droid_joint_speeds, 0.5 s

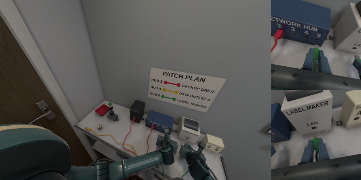R joints 12 29 -49 96 -19 -51 -114, 503 -162 814, 80 -1 -60, -2 -100 -1, 13. L joints 17 -1 -53 78 -34 -58 -115, 507 -31 821, 80 -2 -59, -2 -100 1, 14. Torso joints 488. Base. Camera 111 35 1436, 77 33 -55, 39 -92 0

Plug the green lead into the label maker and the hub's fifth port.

[0.11, -0.04, -0.01, -0.13, 0.07, 0.05, -0.03, 1.00, 0.10, -0.05, 0.02, -0.20, 0.02, 0.10, 0.04, 1.00, 0.000, 0.000, 0.000, 0.000]
